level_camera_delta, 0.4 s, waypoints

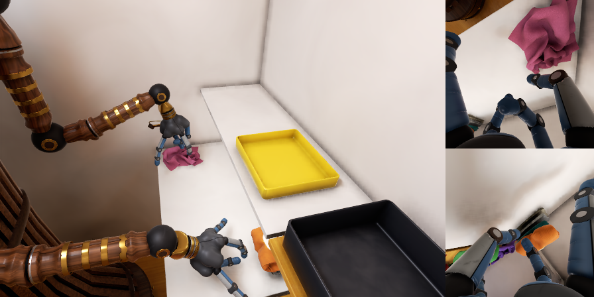R 71 754 435, 76 62 20, 60 -79 16, 10, tips 0 -12 179, 142 0 161, 0 18 179, -146 0 158. L -156 685 923, 29 96 3, -55 14 82, 50, tips 0 35 179, 139 0 161, 0 -35 179, 26 0 113. Camera 1615, 2 59 81, 100 -3 0

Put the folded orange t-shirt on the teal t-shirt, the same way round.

R500500500500500500509i505500495m500510500r499500499 L500500500t500500501i500500499m500500500r499500500
